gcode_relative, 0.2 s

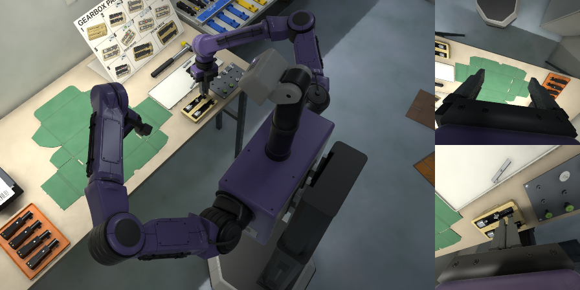R 482 -245 59, -8 19 -98, -43 -89 -14, 6. L 427 190 309, 0 0 -100, 0 100 0, 94. Base. Camera -108 499 1260, 29 -41 -86, -82 -57 0

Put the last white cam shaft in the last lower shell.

T1 G91 G1 X3.6 Y-36.2 Z0.4 A9.4 B9.0 C-18.5 S7.8
